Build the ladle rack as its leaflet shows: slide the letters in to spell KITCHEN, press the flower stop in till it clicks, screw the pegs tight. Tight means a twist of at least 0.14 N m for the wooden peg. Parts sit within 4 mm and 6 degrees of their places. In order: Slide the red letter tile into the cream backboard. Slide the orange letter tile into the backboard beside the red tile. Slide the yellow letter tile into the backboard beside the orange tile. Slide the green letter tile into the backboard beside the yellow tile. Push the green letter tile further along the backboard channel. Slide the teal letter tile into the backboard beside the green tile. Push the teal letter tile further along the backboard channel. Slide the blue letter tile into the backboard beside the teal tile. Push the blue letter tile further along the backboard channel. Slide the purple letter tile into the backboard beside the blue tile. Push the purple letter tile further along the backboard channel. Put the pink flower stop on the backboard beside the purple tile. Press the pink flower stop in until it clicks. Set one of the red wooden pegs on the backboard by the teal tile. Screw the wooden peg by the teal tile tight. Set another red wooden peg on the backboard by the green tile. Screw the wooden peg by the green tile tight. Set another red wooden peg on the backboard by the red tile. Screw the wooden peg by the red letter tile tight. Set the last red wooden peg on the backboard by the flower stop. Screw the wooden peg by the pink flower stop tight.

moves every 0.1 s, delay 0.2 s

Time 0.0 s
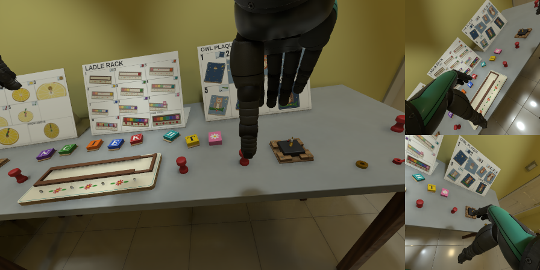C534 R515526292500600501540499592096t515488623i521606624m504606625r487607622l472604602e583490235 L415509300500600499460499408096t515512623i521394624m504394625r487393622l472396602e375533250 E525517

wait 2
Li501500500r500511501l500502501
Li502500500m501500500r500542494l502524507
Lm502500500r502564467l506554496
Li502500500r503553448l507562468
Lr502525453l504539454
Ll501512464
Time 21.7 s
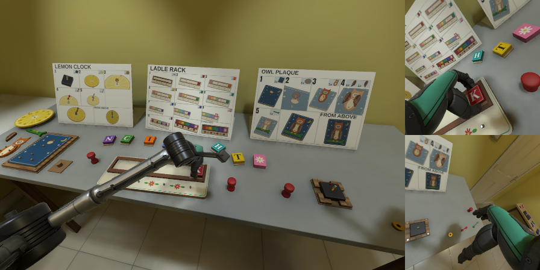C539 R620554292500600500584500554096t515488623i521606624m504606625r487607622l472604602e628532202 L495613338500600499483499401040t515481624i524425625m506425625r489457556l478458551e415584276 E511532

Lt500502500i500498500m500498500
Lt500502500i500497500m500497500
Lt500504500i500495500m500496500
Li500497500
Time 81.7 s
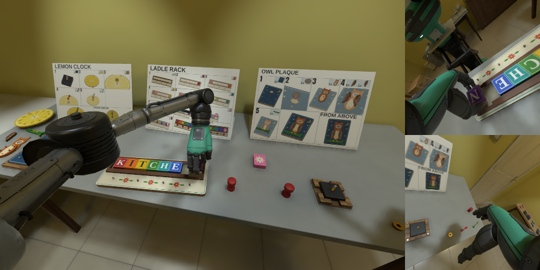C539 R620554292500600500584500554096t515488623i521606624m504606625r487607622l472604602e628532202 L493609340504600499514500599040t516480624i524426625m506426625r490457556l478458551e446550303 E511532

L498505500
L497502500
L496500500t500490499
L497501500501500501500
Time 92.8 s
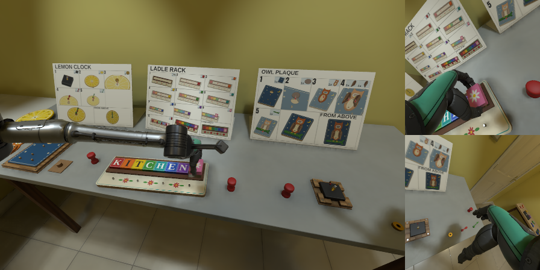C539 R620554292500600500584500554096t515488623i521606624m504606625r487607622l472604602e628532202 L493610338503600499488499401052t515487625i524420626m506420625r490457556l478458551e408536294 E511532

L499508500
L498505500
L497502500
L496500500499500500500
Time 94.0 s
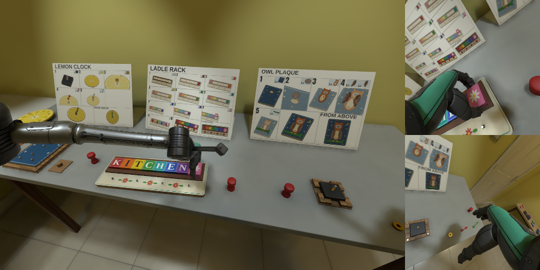C539 R620554292500600500584500554096t515488623i521606624m504606625r487607622l472604602e628532202 L492614340498600494488494401052t515487625i524421626m506420625r490457556l478458551e411536296 E511532

L501502499505500499500
hold
hold
hold
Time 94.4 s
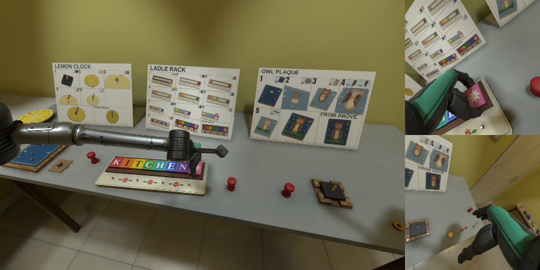C539 R620554292500600500584500554096t515488623i521606624m504606625r487607622l472604602e628532202 L492614340499600499488499401052t515487625i523420626m506420625r490457556l478458551e411537295 E511532

Lt502491499i500504499m500504499
Lt501497500i500501500m500501500
Lt500501500i500499500m500499500
Lt500501500i500498500m500498500
Lt500501500i500498500m500498500
Lt500502500i500497500m500497500
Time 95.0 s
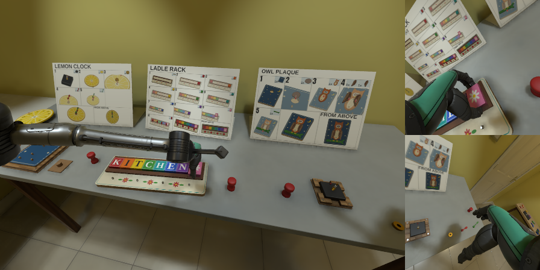C539 R620554292500600500584500554096t515488623i521606624m504606625r487607622l472604602e628532202 L492614340499600499488499401054t514489625i523420626m506419625r490457556l478458551e411537295 E511532

L500499500t500503500i500497500m500497500
L499495499i500497500m500496500
L498490498500501499500
L498487494m500499500r500501502l500500503
L498489488500500499500t501500500r500502506l500501504
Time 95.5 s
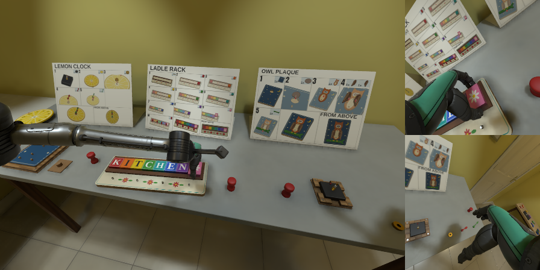C539 R620554292500600500584500554096t515488623i521606624m504606625r487607622l472604602e628532202 L492613339499600499488499401061t514492625i523416625m506415625r490457556l478458551e410536295 E511532

L498493482r500502504
L497497479r500502506l501502505
L498502483t500499500r500501505l501502503e497497498
L499506490l500500502e500499500
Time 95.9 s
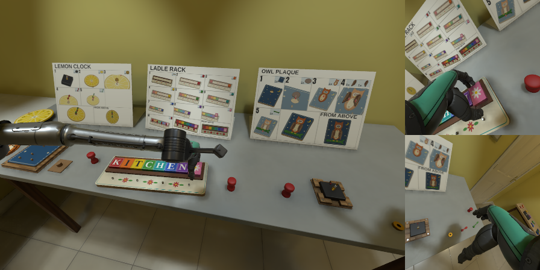C539 R620554292500600500584500554096t515488623i521606624m504606625r487607622l472604602e628532202 L491610334500600499488499401062t515492625i524415625m506415625r490459560l478459555e407535293 E511532

L500508496l500500502
L500509498r500500501
L499510499r500500501
L499512499
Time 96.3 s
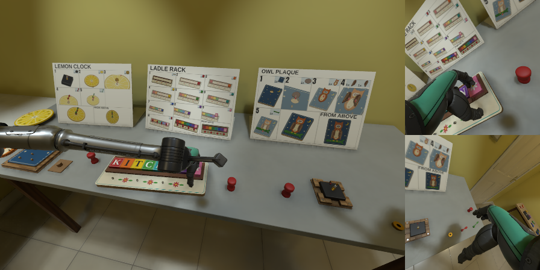C539 R620554292500600500584500554096t515488623i521606624m504606625r487607622l472604602e628532202 L491611330500600500488500401061t515491625i523416625m506415625r490460565l478460558e407536293 E511532

L499513499l501500500
hold
L499508499m501499502
L499503499i501498501
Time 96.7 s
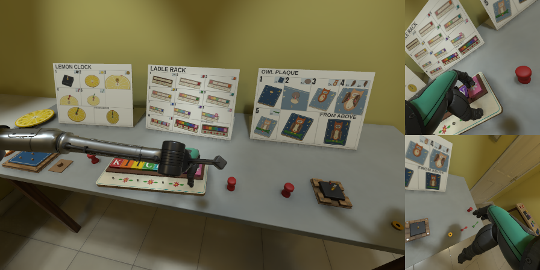C539 R620554292500600500584500554096t515488623i521606624m504606625r487607622l472604602e628532203 L491612331501600502488502401060t515491625i523416625m506416624r490460566l478461559e407537293 E511532

L499497500
L500492500i501498500
L500492500i500500499
L500495499
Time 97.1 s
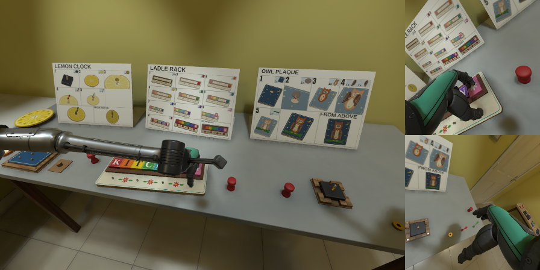C539 R620554292500600500584500554096t515488623i521606624m504606625r487607622l472604602e628532202 L491611330500600500488500401062t515491625i524414626m507415626r490460566l479461559e406535292 E511532

Li500501500m500500499
L500499500
hold
hold
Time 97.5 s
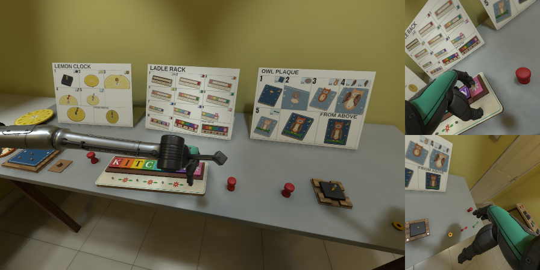C539 R620554292500600500584500554096t515488623i521606624m504606625r487607622l472604602e628532202 L491609330500600499488499401061t515491625i524415625m507415626r490460566l479461559e406535292 E511532

L502489499
L507479498t500498500i500503500m500503500
L522476496500499500500t500496500i500505500m500505500e517488510
L537480494499498500500e532489518
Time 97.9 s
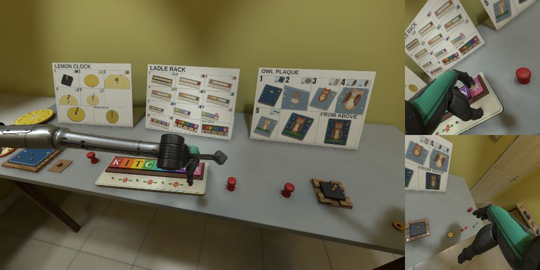C539 R620554292500600500584500554096t515488623i521606624m504606625r487607622l472604602e628532202 L491606330500600499488499401061t515491625i524415625m507415625r490460566l479461559e406534292 E511532

L547484493t500496500i500505500m500505500e543492521
L549490492499498500500t500496500e545497519
L546496492500498500500e545500516
L539503492500498500500t500497500i499502500m500502500
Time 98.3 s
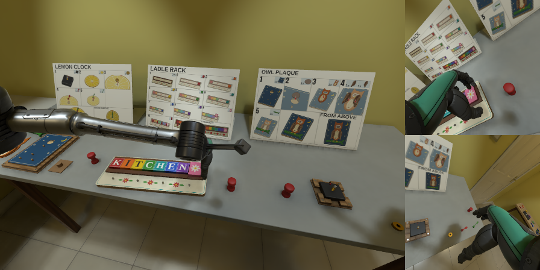C539 R620554292500600500584500554096t515488623i521606624m504606625r487607622l472604602e628532202 L506599328500600498489498401051t515487625i524421625m507421625r490460566l479461559e422531300 E511532

L525511495t500499500i499500500m500501500
L512514498t500497500i500502500m500502500
L503511500t500499500i500499500m499500500
hold
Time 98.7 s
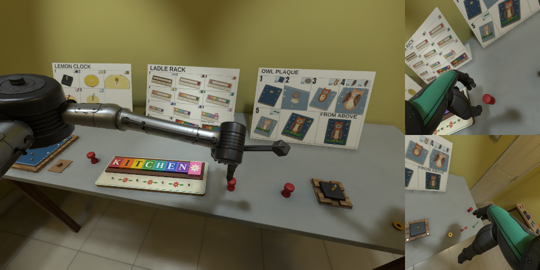C539 R620554292500600500584500554096t515488623i521606624m504606625r487607622l472604602e628532202 L519601326499600498492498400046t515484625i523423625m507423625r490460566l479461559e434533304 E511532

Lt500501500i500499500m500499500
hold
L500500499
L502505498
